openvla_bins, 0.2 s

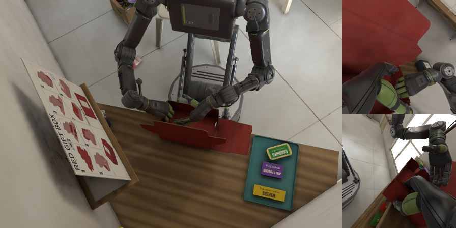R -26 -1 1587, 23 41 88, 97 -3 -24, 4, tips 16 40 123, 21 60 125, 4 57 124, -13 55 121, -27 57 109. L 40 -23 1460, -78 -19 60, 31 -95 10, 96, tips 15 12 123, 21 -105 124, 4 -107 126, -13 -107 122, -28 -104 102. Base. Camera 2315, -9 -40 -91

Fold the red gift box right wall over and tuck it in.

128 128 128 128 128 128 0 128 128 128 128 128 128 128 128 128 128 128 128 128 128 128 119 131 124 150 112 139 255 128 128 128 128 128 128 128 128 128 128 128 128 128 128 128 128 128 128
